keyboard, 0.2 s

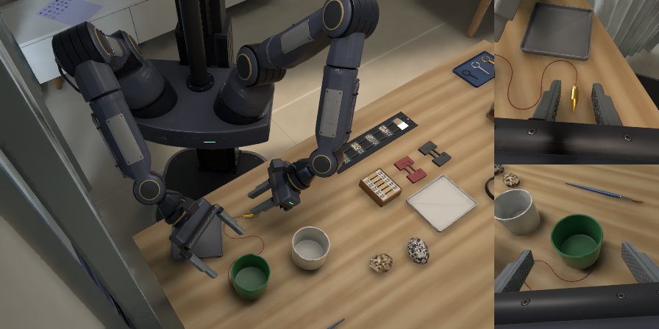R -68 909 434, 71 58 -40, -49 0 -87, 110. L -1 948 585, -74 67 -9, -12 0 99, 38. Camera 1018, -2 80 60, 100 2 0

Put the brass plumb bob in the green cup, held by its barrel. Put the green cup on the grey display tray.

R> d12 f13 s6 L> a2 f10 s1
